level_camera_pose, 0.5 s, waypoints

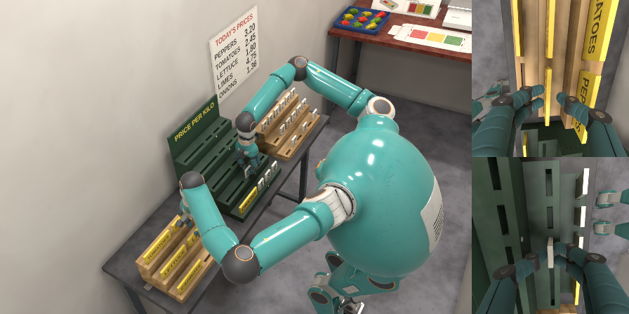R -32 1084 1081, -2 100 3, 85 3 -52, 8, tips 0 -13 145, 12 13 146, -12 12 146. L -215 1053 789, -13 99 8, -83 -15 54, 18, tips 0 18 146, 12 -17 147, -12 -17 147. Base. Camera 1191, -5 68 73, 100 7 0
R492771520498600503585503448008t500500500i500500500m500500500 L446763447487599508417485554018t500500500i500500500m500500500 B500500500

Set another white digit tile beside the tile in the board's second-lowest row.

R495764523498600503585504448017t500495500i500504500m500505500 L446763447487599508417485553018
